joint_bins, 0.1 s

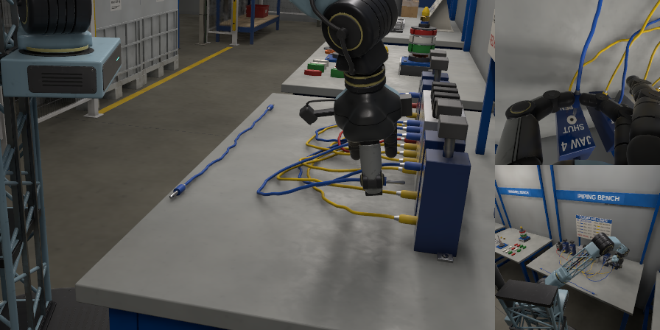R joints 64 51 28 84 -3 49 -119, 661 -495 940, 23 22 -95, 21 94 27, 6, tips 0 -17 158, 30 95 176, 0 13 160, -30 94 176. Torso joints 523. Base. Camera 368 -1426 1293, 9 94 -33, 100 -8 4

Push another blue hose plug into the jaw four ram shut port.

127 129 128 127 128 128 129 0 128 128 128 128 128 128 128 128 128 128 128 128 128 128 128 128
